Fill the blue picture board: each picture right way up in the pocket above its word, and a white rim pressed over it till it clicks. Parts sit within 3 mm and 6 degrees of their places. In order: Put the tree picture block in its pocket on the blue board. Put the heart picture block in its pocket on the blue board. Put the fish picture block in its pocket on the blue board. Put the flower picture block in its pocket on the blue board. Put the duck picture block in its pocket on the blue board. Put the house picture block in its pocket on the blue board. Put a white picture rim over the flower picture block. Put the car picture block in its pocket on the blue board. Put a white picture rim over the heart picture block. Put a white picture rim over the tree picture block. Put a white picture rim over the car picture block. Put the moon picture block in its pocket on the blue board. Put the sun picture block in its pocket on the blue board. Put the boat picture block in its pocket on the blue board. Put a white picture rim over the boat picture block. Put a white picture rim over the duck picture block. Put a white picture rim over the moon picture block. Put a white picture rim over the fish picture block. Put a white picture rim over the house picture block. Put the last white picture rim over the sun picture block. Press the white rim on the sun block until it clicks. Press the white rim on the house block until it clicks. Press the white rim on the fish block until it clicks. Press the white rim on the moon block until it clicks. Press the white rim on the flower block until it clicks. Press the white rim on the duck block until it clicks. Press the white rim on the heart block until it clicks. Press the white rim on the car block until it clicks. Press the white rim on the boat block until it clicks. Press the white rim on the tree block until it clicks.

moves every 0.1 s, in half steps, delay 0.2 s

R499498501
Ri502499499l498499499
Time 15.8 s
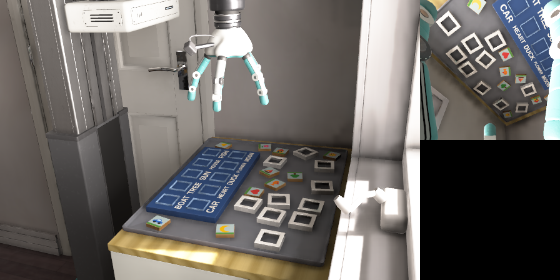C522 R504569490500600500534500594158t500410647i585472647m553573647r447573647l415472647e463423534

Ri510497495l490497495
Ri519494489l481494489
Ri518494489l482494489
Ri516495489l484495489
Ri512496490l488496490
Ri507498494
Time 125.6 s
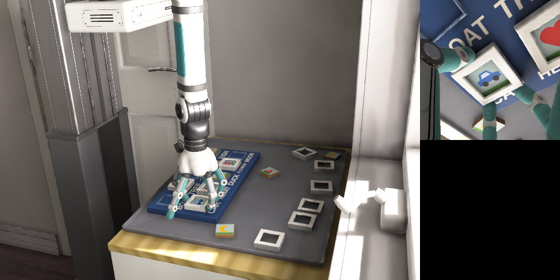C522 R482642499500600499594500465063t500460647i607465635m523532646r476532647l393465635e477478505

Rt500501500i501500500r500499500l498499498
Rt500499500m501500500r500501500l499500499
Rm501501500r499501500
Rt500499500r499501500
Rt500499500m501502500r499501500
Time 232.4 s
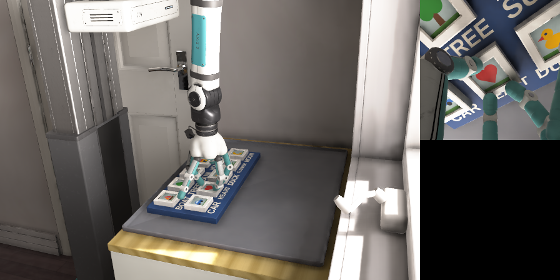C522 R488640518500600500594500466037t500473646i611464631m516521645r485521645l387464629e489476516

Rt500501504m498500504r499499504
Rm497500503
hold
R499534499
R499520499
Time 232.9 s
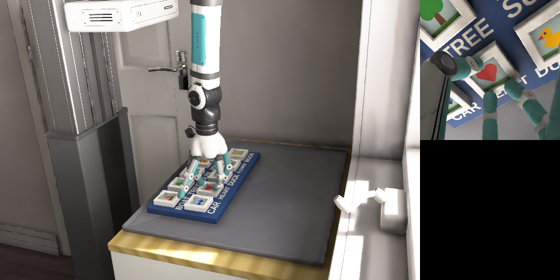C522 R488639518500600500594500466036t500474648i611464631m515521648r485521648l387464629e489475517

R499506499
R496498490
R491492477t500499495m502503497r497503497
R481488456t500497493m504504498r495507498
R475488439t500499496m502501497r499502497
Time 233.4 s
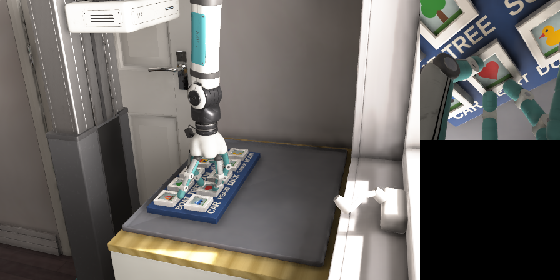C522 R487638516500600500594500466035t500474649i611464631m514521648r484520649l387464629e487474515

R474496432499500499500t500500501m500499500r501500500
R475504437497500497500m499498500
R481512454r502498500
R490516473
R497520489
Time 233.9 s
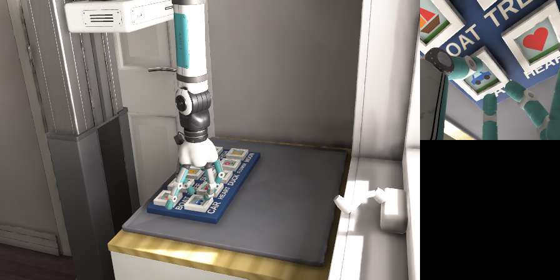C522 R481638500501600499594499466038t500474646i611464631m515522647r484522647l387464629e477474506

R500524497501500501500
R500530500t500499502r500499501
R500534500m500501502
R499534499t500498503r500499502
R500534500500500500500t500497504m500501503r499499503
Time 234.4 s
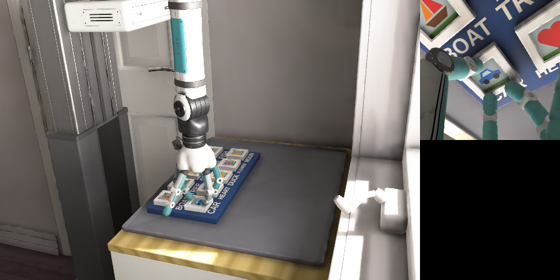C522 R481640499500600500594500466037t500474646i611464631m516521646r485522646l387464629e476476505

Rt500497504
Rm500503504r498499504
R497532500
R497518500499500499500
R496506501
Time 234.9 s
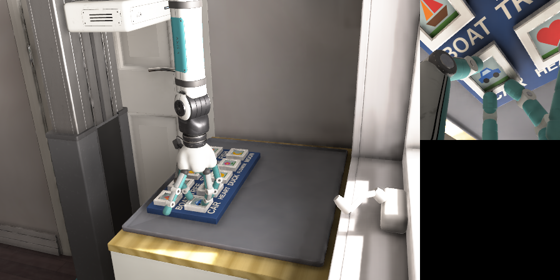C522 R481639499500600500594500466035t500474648i611464631m515520648r485520648l387464629e476475505

R487496504499500499500t500500497m500503497r499502497
R473490510500500500500t500500495m503507498r495507498
R449488518
R431490525t500500499m501500499r499501499
R421496529501500501500t500500502m499497500r502497500
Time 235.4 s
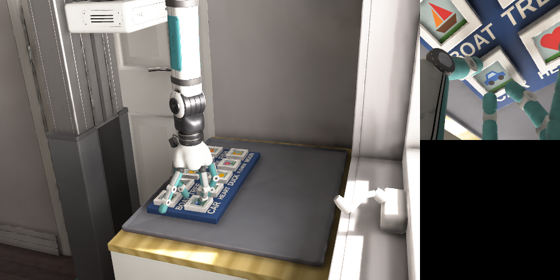C522 R476638500500600500594499466042t500474644i611464631m517525647r482524647l387464629e473473503

R428504528
R446512520
R468516513500500500500
R487522504
R497524503
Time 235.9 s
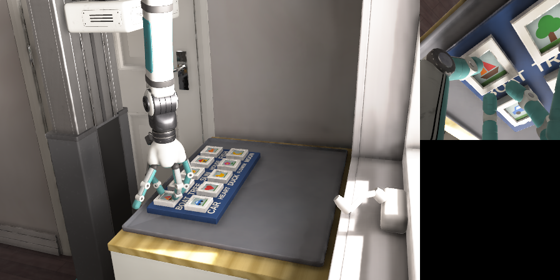C522 R460639506500600500594500466038t500474646i611464631m516522647r484522647l387464629e464475498

R499530501t500498501m499498500
R497534503t500498502m499498501r500499501
Rt500497503m498497502r500498502
Rt500496504
Rt500496505m497496503r500498503
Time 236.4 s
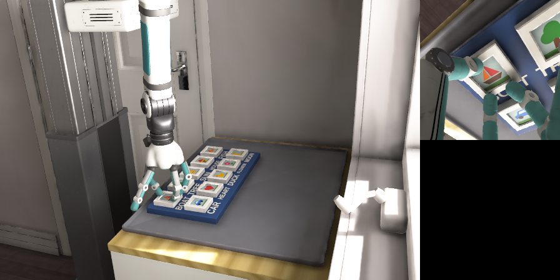C522 R460640506501600500594499466038t500474646i611464631m516522646r484522646l387464629e464476497

Rt500495505r499498503
R497532503
R497520503
R499506504
R502498513t500499497m500501497r499501497
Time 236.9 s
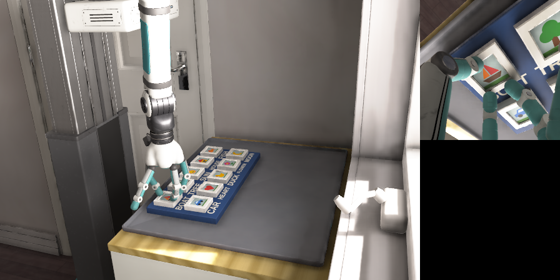C522 R460639506501600500594499466036t500474649i611464631m515521649r485521649l387464629e464475497

R505492527t500499494m505507498r496507498
R513488547t500500492m503504497r498506497
R521490562t500500498m501501499r500501499
R525496569t500500502m499498500r502498500
R522502566t500500504
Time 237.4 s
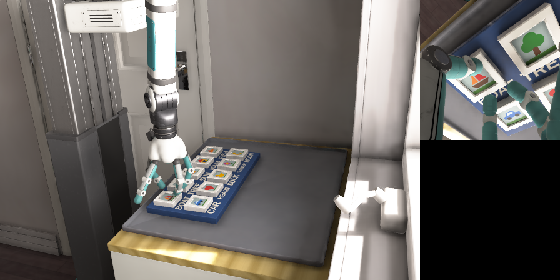C522 R463637515500600500594500466042t500473643i611464631m517524646r483525646l387464629e471474502

R516510549
R507518530m499499500
R502522513r500499500
R500524503
R499528501m501500501r501499501
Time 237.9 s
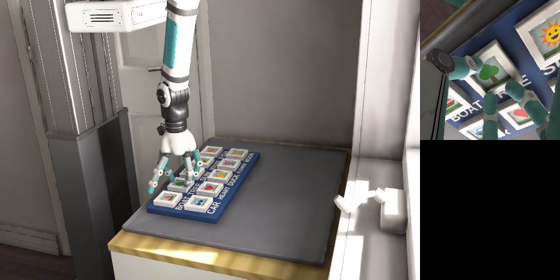C522 R467640525500600500594500466038t500473646i611464631m515521646r484522646l387464629e481478508

R499534501t500501501r502499501
Rt500501502m502500502r502499502
Rt500501503m502500503r503499503
Rr504498503
Rt500501503m503499503
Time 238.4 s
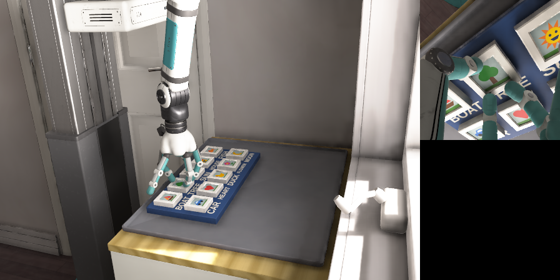C522 R467640525500600500594500465038t500474646i611464631m515522646r484522646l387464629e482478508

R500532500t500500501m501500500r501500500
R500518500t500500499i501500500m500500499r500500499
R500498500t500499499m500501499
R499476501m501501500r499501500
R499452501t500497500m502502500r498502500
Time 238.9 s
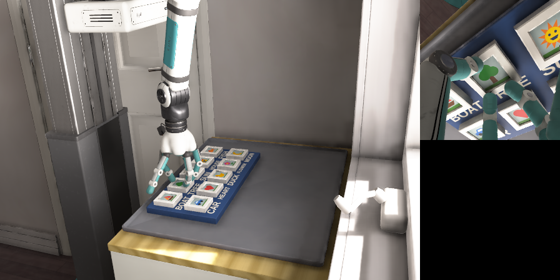C522 R467639525500600500594500465037t500474647i610465632m515521647r484521647l387464629e482477509

R503434500t500494500i502499499m504504500r497505500
R511424500t500492500m505507500r495507500
R525418500t500490500i501499499m506509500r494509500
R538416501t500489500m507510500r493509500
R554416502t500489500m507510500r493510500
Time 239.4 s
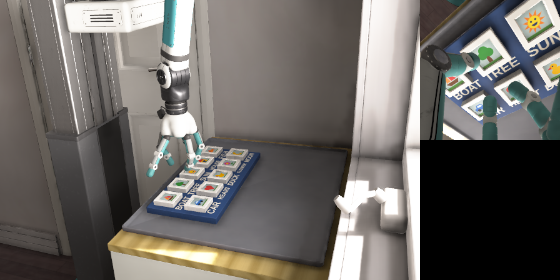C522 R470622525500600500594500466053t500465647i612464630m520528647r480528647l387464629e480459514

R564422501t500489500i502499498m507510500r493510500
R569430498501500501500t500491500m506507500
R568440499
R558454501i501500499
R544468501500500497500
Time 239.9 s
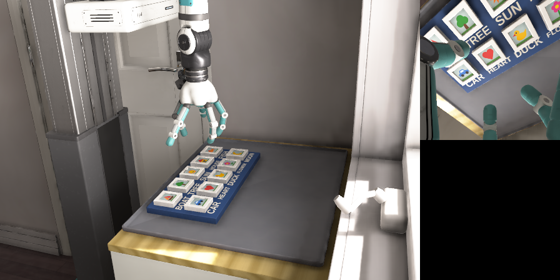C522 R487602525499600500594501465083t500450647i612463629m529540647r471540647l387464629e480438531

R525480500
R513488498
Ri502499498
R501498499
hold
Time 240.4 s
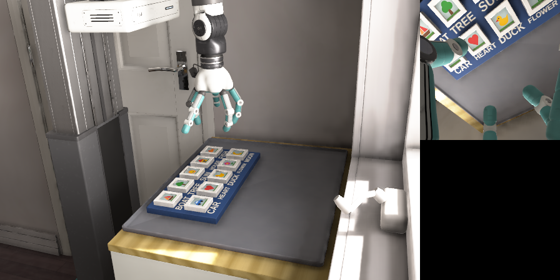C522 R494597525500600500594500465085t500450647i611464631m530540647r471540647l387464629e479434535

Ri501500499
hold
hold
hold
hold
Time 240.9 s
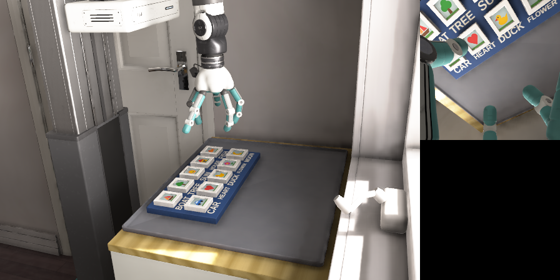C522 R494597525500600500594500465085t500450647i612464630m530540647r471540647l387464629e479434535

hold
hold
hold
hold
hold
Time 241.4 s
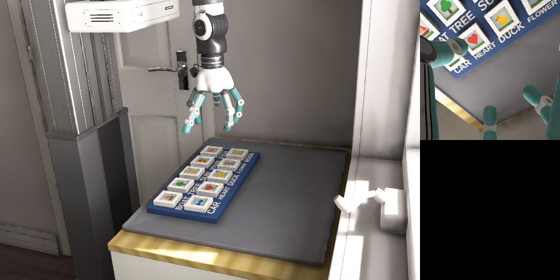C522 R494597525500600500594500465085t500450647i611464631m530540647r471540647l387464629e479434535

done
